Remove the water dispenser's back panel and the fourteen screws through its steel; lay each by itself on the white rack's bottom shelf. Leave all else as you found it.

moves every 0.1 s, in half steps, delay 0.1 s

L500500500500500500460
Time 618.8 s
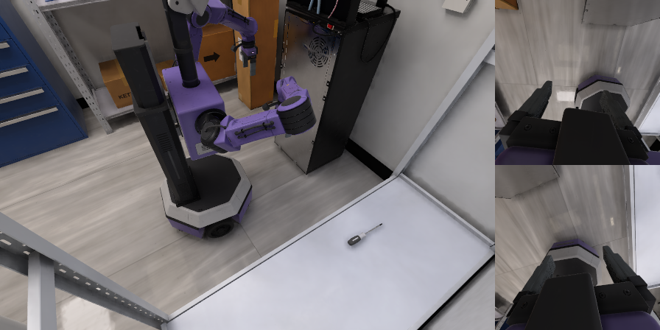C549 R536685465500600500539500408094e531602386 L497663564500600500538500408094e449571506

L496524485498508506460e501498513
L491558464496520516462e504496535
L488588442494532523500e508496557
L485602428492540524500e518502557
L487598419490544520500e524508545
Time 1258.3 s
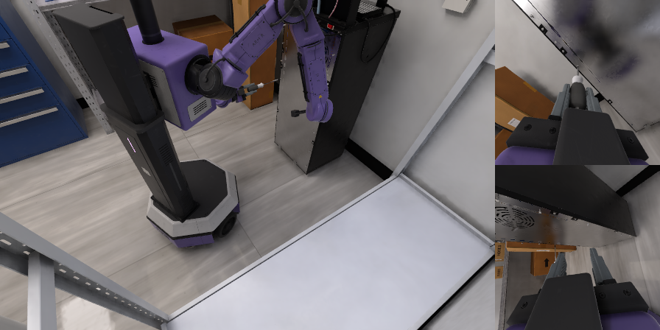C549 R570651465523550583539574445047e527546429 L505687561586500551531580448029e383648540

hold
L505500504459500478500e500506493
L506500505419500454500
L506500505386498435500
L506500505374498429500e500508493
L506500505369500425500e500508493
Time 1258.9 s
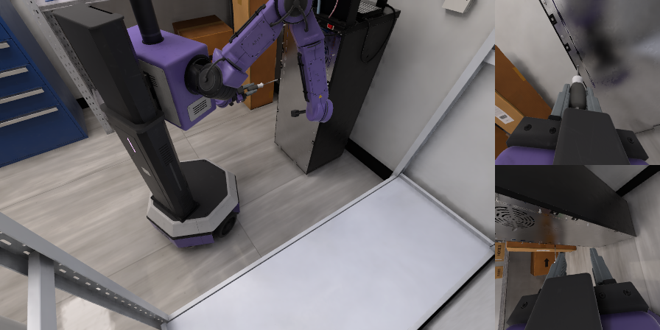C549 R570651465523550583539574445047e527546429 L505687561586500551543554427029e383649540

L506500505367500424500e500508493
L506500505367500424500e502506494
L506500505366500423500e502504494
L506500505367500424500e502504494
L506500505366500423500e504504495
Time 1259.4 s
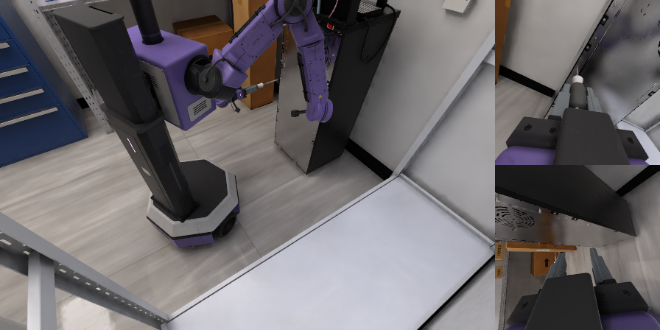C549 R570651465523550583539574445047e527546429 L505687561586500551546457422029e382650538

L506498505366500423500e502504497
L506500505366498423500e502504497
L506498505367500424500e504504495
L506500505367500424500e504502495
L506500505367500424500e504502495
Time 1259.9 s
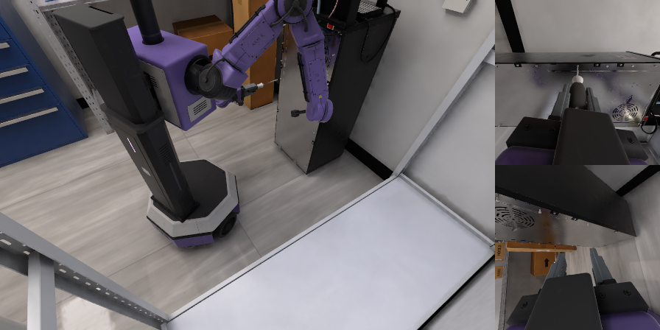C549 R570651465523550583539574445047e526546429 L505687561586500551504400492029e382651538

L506500505366498423500e504502495
L508500503366498423500e504504495
L506500505366500423500e504504495
L506500505366500423500e504504495
L506498505367500424500e502502497
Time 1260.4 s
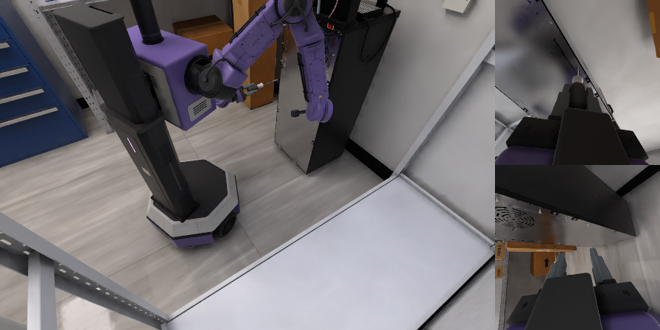C549 R570651465523550583539574445047e527546429 L505687561586500551459441569029e381652537

L508498503367500424500e504502498
L508498503367498424500e504502498
L506500505366500423500e504502498
L505500504372500428500e502502497
L502500501
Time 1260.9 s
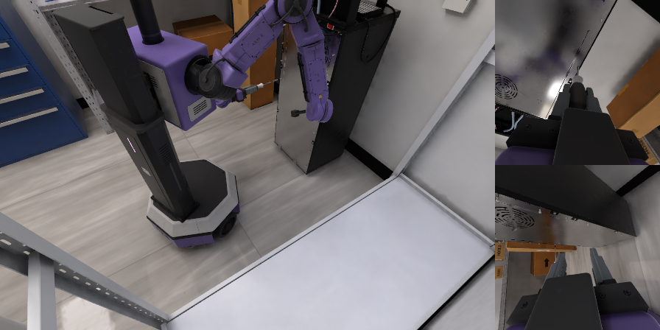C549 R570651465523550583539574445047e526546429 L505687561586500551453538579029e381652536

L498500499459498478500
L497500498500498503500
L498500499527500517500
L498500499560500536500e499500502
L500500500587500553500
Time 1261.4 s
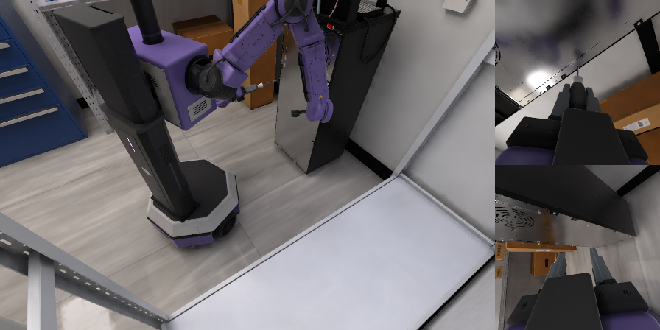C549 R570651465523550583539574445047e527546429 L504686561586500551462566564029e381652536

L500500500608500563500e500500500
L500500500616500569500
L499500502617500570500
L500500500619500571500e500498503
L499500502619500571500
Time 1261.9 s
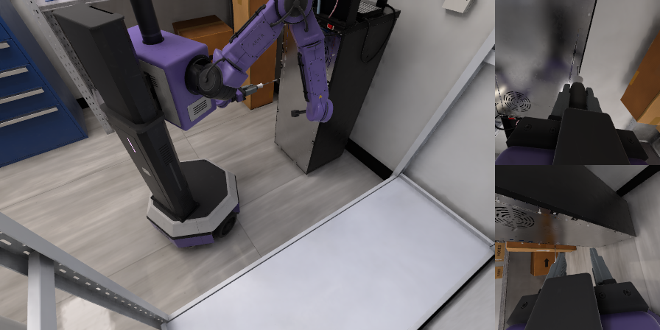C549 R570651465523550583539574445047e527546429 L504686560586500551449493586029e381652537

L500500500621500572500e500500500
L502500501621500572500
L500500500622500570500e502498501
L500500500620500569500
L499500502620500569500e502500501
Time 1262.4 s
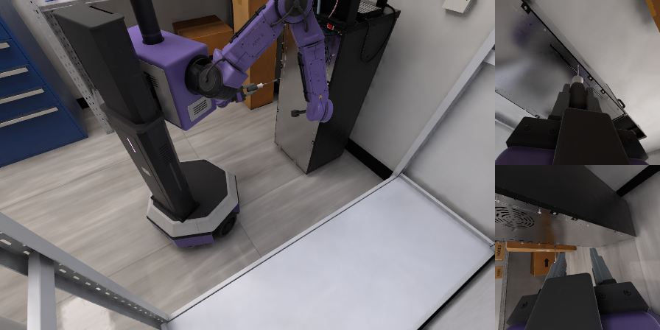C549 R570651465523550583539574445047e527546429 L504686560586500551474414545029e381651537

L499500502619500571500
L499500502621500572500e502498501
L500500500621500572500
L500500500621500572500e502498501
L500500500619500571500
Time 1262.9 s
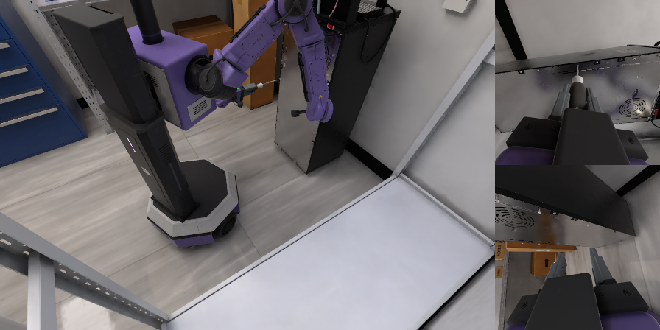C549 R570651465523550583539574445047e527546429 L504687561586500551521408465029e381650538

L500500500619500571500e503500502
L500500500619500571500
L500500500621500572500e503498502
L502500501621500572500
L502500501621500572500e503498502
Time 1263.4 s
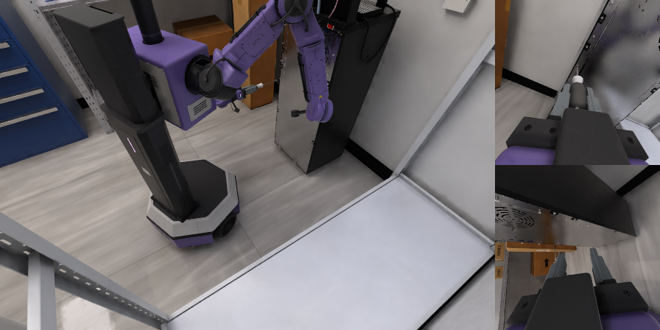C549 R570651465523550583539574445047e527546429 L504686560586500551550480416029e382650539

L502500501619500571500
L502502501616500569500e503498502
L503500502595500556500
L506502505568500542500
L506500505540500524500
